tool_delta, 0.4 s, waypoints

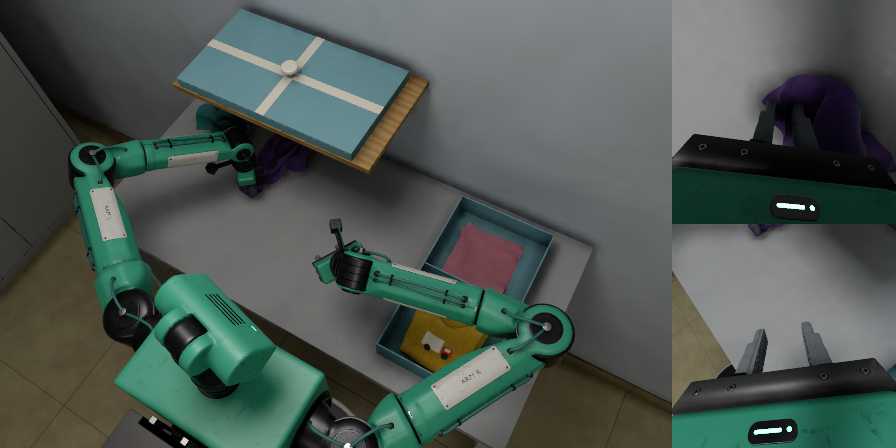R -114 1244 641, -33 75 58, 87 0 49, 43. L -356 1439 970, 0 100 0, -12 0 99, 21. Base. Camera 1452, -7 86 50, 100 8 0

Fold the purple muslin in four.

R500500500 L501499503501500500493 B500500500
